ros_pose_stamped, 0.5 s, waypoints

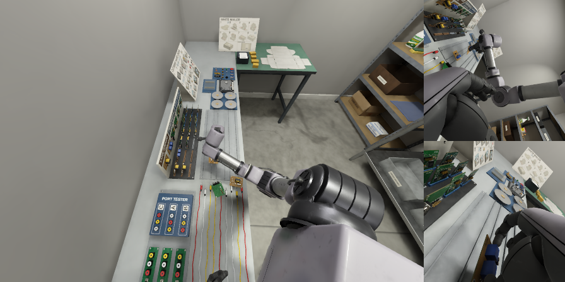R 454 -492 69, 1 -12 -99, 47 -88 11, 24, tips 15 20 109, 23 73 109, 5 45 63, -12 42 56, -28 40 51. L 66 53 235, -60 -77 22, -75 64 19, 96, tips 15 12 123, 26 -105 124, 5 -106 125, -16 -106 122, -40 -102 103. Base. Head -57 57. Camera 198 -59 805, 29 -46 -84, -84 -54 0
right_pose: {position: {x: 0.4537, y: -0.4924, z: 0.0688}, orientation: {x: 0.969, y: 0.240, z: -0.007, w: 0.058}}
right_gripper: {position: 0.0239}
right_thumb: {thumb_x: 0.0148, thumb_y: 0.0201, thumb_z: 0.1088}
right_index: {index_x: 0.0233, index_y: 0.0733, index_z: 0.1091}
right_middle: {middle_x: 0.0050, middle_y: 0.0448, middle_z: 0.0630}
right_ring: {ring_x: -0.0117, ring_y: 0.0421, ring_z: 0.0561}
right_little: {little_x: -0.0277, little_y: 0.0398, little_z: 0.0506}
left_pose: {position: {x: 0.0655, y: 0.0529, z: 0.2348}, orientation: {x: 0.326, y: -0.533, z: 0.272, w: 0.732}}
left_gripper: {position: 0.0960}
left_thumb: {thumb_x: 0.0151, thumb_y: 0.0120, thumb_z: 0.1231}
left_index: {index_x: 0.0259, index_y: -0.1054, index_z: 0.1244}
left_middle: {middle_x: 0.0050, middle_y: -0.1062, middle_z: 0.1253}
left_ring: {ring_x: -0.0161, ring_y: -0.1064, ring_z: 0.1217}
left_little: {little_x: -0.0397, little_y: -0.1020, little_z: 0.1032}
base: {forward: 0.0000, left: 0.0000, turn_left: 0.000}
head: {pan: -0.999, tilt: 0.999}

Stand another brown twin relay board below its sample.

right_pose: {position: {x: 0.5161, y: -0.3631, z: 0.0789}, orientation: {x: 0.933, y: 0.220, z: 0.284, w: -0.022}}
right_gripper: {position: 0.0086}
right_thumb: {thumb_x: 0.0160, thumb_y: 0.0283, thumb_z: 0.1066}
right_index: {index_x: 0.0224, index_y: 0.0648, index_z: 0.1064}
right_middle: {middle_x: 0.0050, middle_y: 0.0448, middle_z: 0.0629}
right_ring: {ring_x: -0.0116, ring_y: 0.0421, ring_z: 0.0560}
right_little: {little_x: -0.0273, little_y: 0.0395, little_z: 0.0511}
left_pose: {position: {x: 0.0655, y: 0.0531, z: 0.2348}, orientation: {x: 0.327, y: -0.533, z: 0.272, w: 0.732}}
left_thumb: {thumb_x: 0.0150, thumb_y: 0.0119, thumb_z: 0.1231}
